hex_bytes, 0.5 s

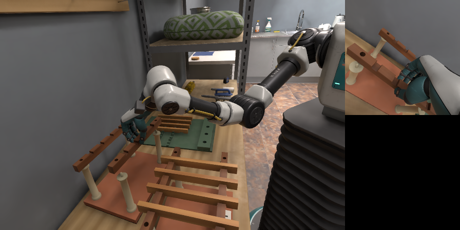R -147 351 499, 0 100 0, -95 0 32, 14, tips 16 32 125, 21 61 125, 4 61 125, -12 59 122, -28 57 110. Base. Camera 583, -4 47 88, 100 9 0

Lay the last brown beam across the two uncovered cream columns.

8087FE8728277E87ADFF0800800800800800800800800800800800800800800800800800800
